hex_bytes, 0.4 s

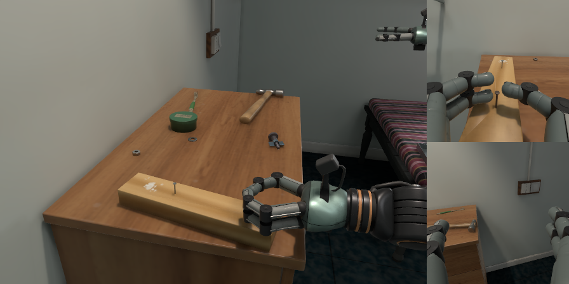R 563 139 1104, -90 7 44, 44 -1 90, 126, tips 0 -75 146, 12 74 147, -12 74 147. L 52 291 405, -95 7 31, 31 0 95, 9, tips 0 13 129, 12 -12 131, -12 -13 130. Camera 1311, 1 44 90, 100 -1 0

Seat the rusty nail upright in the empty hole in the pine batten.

80080080080080080000080080080080080080080080080084875782F800800800EB580080E7FF800800800800800800
